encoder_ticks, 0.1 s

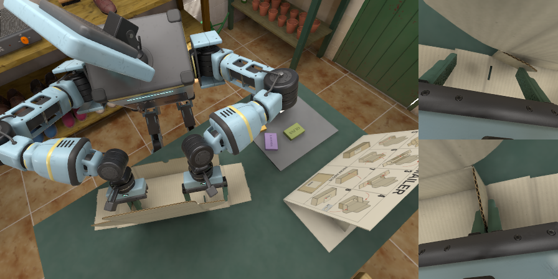R joints 148 29 -113 112 -101 69 -93, 552 -111 18, 45 -1 -90, -2 -100 0, 2. L joints 142 33 -100 106 -99 77 -109, 578 127 50, 42 -2 -91, -5 -100 0, 106. Torso joints 295. Base. Camera 748 141 734, -49 5 -87, 21 98 -7
3735,2381,767,3325,895,2837,986,2,3661,2427,906,3250,920,2924,808,106,295,0,0,2048

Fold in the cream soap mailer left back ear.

3712,2375,756,3307,900,2824,973,0,3658,2425,905,3241,919,2922,803,106,295,0,0,2048
